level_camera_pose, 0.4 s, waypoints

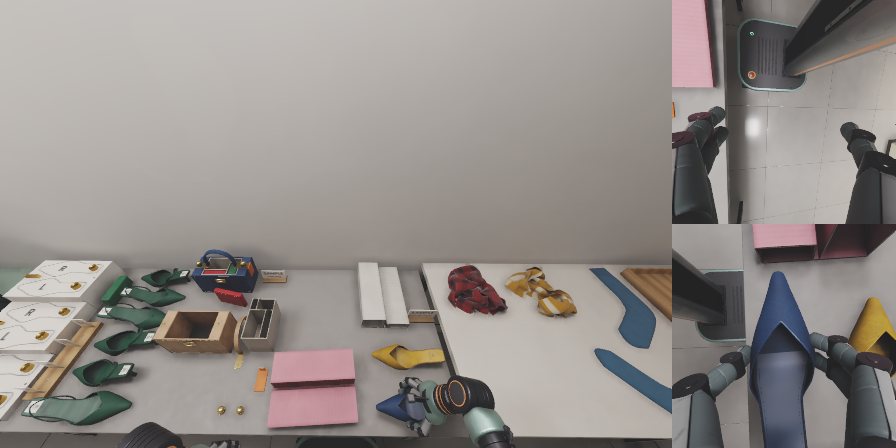R 211 838 117, -37 93 5, 0 -6 100, 56, tips 0 -40 145, 12 32 146, -12 34 146. L -242 718 -42, 20 96 -21, 0 -21 -98, 120, tips 0 69 146, 12 -68 146, -12 -68 147. Base. Head 0 43. Camera 925, 0 68 73, 100 0 0
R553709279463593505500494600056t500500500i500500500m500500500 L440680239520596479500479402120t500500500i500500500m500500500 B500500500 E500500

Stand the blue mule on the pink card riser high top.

R548701285462592506501494600041t500524495i500482496m500482496 E499500
